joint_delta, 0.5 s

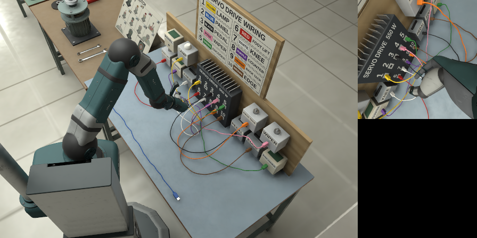R joints 49 39 126 -27 115, 436 -397 999, 89 -19 -42, -45 -58 -68, 15, tips 15 26 124, 15 68 125, 6 44 74. Torso joints 766. Base. Camera -542 -261 2158, 59 -7 -80, -12 -99 0

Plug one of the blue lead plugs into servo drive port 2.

R467522534366226501t500500500i499500500m500500500 B500500500
